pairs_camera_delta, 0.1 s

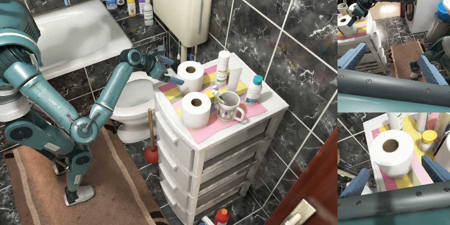R 26 -160 1175, 77 16 62, 32 74 -59, 110. L -360 -466 1217, 31 94 -12, -94 32 7, 110. Camera 1844, -1 -62 -78

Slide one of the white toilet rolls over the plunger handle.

R: position x=+21 y=+4 z=+18 rotation rx=+0.3 ry=-0.5 rz=+0.3 | L: position x=+0 y=+0 z=+0
